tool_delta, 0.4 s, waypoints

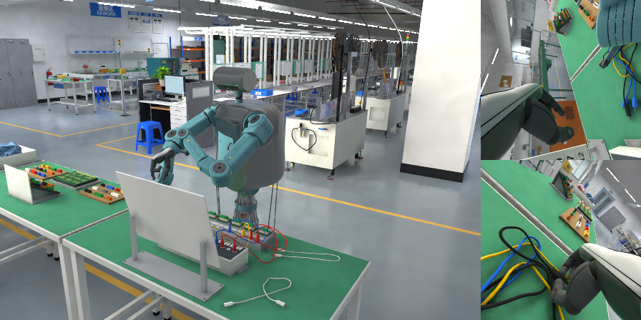R -466 831 1870, 0 100 0, -79 0 61, 1, tips 18 34 106, 19 57 107, 6 44 72. L -365 568 1631, -5 82 -57, 100 0 -9, 14, tips 15 -26 124, 15 -68 125, 7 -43 74. Base. Camera 832, 0 28 96, 100 -1 0

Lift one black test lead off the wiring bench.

R501505452500500499499t500507498i500495498m500500498 L500500500t499500500i500500500m500500500 B500500500
